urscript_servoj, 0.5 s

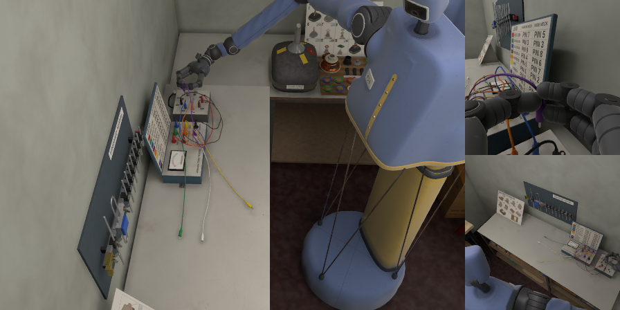R joints 12 75 -49 80 23 46 166, 749 -632 988, 73 68 -8, 68 -73 -5, 0, tips 0 -13 159, 15 3 160, -15 11 160. Torso joints 860. Base. Camera 898 1048 2503, -14 -62 -77, -97 24 -2
servoj([0.2155, 1.3129, -0.8569, 1.3902, 0.3941, 0.8099, 2.8963])
rq_move(255)
set_thumb([0.000, -0.013, 0.159])
set_index([0.015, 0.003, 0.160])
set_middle([-0.015, 0.011, 0.160])
set_torso([0.860])
set_base([0.000, 0.000, 0.0000])

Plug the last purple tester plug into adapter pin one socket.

servoj([0.1643, 1.1766, -0.6814, 1.1716, 0.1887, 0.9754, 2.7464])
set_thumb([0.000, 0.007, 0.144])
set_index([0.015, -0.013, 0.149])
set_middle([-0.015, -0.007, 0.149])
